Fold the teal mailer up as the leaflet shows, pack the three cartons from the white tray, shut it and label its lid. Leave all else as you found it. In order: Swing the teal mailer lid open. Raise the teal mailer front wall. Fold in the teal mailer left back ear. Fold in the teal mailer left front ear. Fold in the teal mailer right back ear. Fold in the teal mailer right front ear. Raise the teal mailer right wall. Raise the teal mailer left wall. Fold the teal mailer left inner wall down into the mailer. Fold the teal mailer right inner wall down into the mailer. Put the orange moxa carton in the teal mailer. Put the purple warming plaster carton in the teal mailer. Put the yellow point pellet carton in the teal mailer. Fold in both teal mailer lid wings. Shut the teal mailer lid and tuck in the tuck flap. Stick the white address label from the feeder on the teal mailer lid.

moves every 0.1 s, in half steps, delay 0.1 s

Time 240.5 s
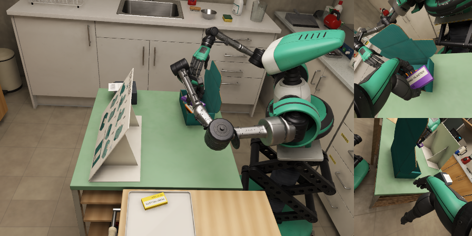C536 R550689621500600500452500412096t515488623i521606624m504606625r488607622l472604602e635675648 L536685536500600499429499430045t515485624i521425625m504425626r488425622l473428610e553666455

L529516622500544500500e502484639
L521510580501528502500
hold
L500500500
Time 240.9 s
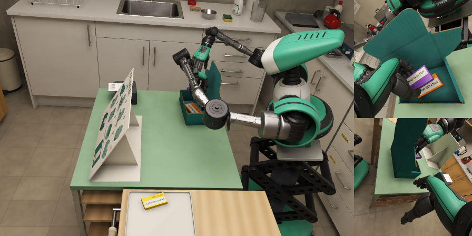C536 R550689621500600500452500412096t515488623i521606624m504606625r488607622l472604602e635675648 L542688560500600498411500454045t515485624i521425625m504425626r488425622l473428610e553663481

hold
hold
L501540502
L503578501
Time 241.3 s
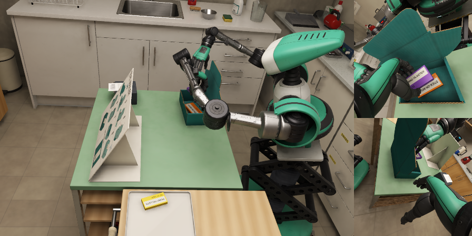C536 R550689621500600500452500412096t515488623i521606624m504606625r488607622l472604602e635675648 L542688560499600499411499454045t515485624i521425625m504425626r488425622l473428610e553663482

L502602499
L501594497
L500574500e503530490
L500548500e501516493
